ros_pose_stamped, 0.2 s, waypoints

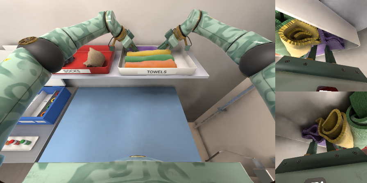R 677 -134 1209, 33 58 -75, -93 35 -13, 26. L 676 8 1206, 33 -58 -74, 93 35 13, 26. Base. Head 0 50. Camera 112 0 1475, 64 0 -77, 0 -100 0
right_pose: {position: {x: 0.6769, y: -0.1342, z: 1.2086}, orientation: {x: -0.549, y: 0.756, z: 0.148, w: 0.325}}
right_gripper: {position: 0.0263}
left_pose: {position: {x: 0.6759, y: 0.0081, z: 1.2064}, orientation: {x: 0.548, y: 0.756, z: -0.149, w: 0.326}}
left_gripper: {position: 0.0259}
base: {forward: 0.0000, left: 0.0000, turn_left: 0.000}
head: {pan: -0.001, tilt: 0.873}

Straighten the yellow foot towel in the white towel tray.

right_pose: {position: {x: 0.6771, y: -0.1344, z: 1.2069}, orientation: {x: -0.551, y: 0.755, z: 0.144, w: 0.326}}
right_gripper: {position: 0.0261}
left_pose: {position: {x: 0.6759, y: 0.0081, z: 1.2044}, orientation: {x: 0.555, y: 0.753, z: -0.148, w: 0.323}}
base: {forward: 0.0002, left: 0.0000, turn_left: 0.000}
head: {pan: -0.001, tilt: 0.863}
